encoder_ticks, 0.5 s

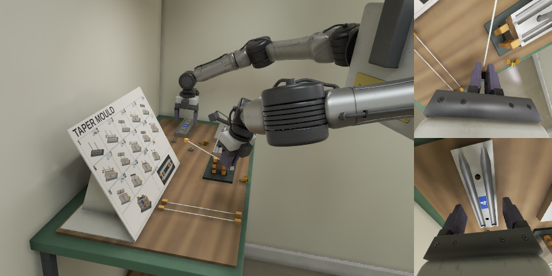R joints 61 69 -91 52 100 -62 -89, 446 -698 63, 0 0 -100, -93 36 0, 72. L joints 80 -2 -110 96 62 -58 47, 395 -169 119, 16 -30 -94, -88 -48 0, 11. Torso joints 406. Base. Camera 658 657 542, -21 -90 -38, -98 19 8
2744,2833,1013,2638,3187,1344,1041,72,2954,2021,801,3145,2750,1383,2588,11,406,0,0,2048

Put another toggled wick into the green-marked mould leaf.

2744,2833,1013,2639,3187,1344,1041,72,2958,1906,835,2920,3008,1437,2012,7,406,0,0,2048
